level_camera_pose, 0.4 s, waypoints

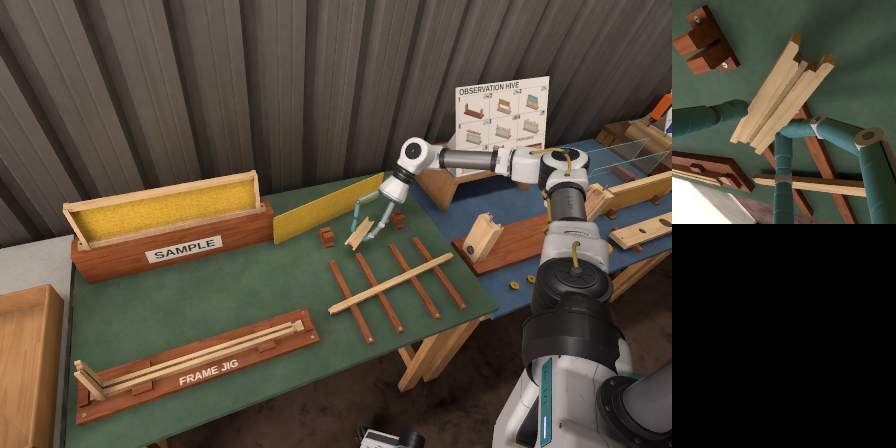R 166 833 739, -41 82 -40, 84 18 -51, 19, tips 0 -40 198, 2 2 199, -4 2 200. Base. Camera 901, 7 73 68, 100 -9 0
R542708435459582460584518449019t500500500i500500500m500500500 B500500500

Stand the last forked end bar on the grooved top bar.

R532701421450577461585553495047t500529494i464479478m538478476
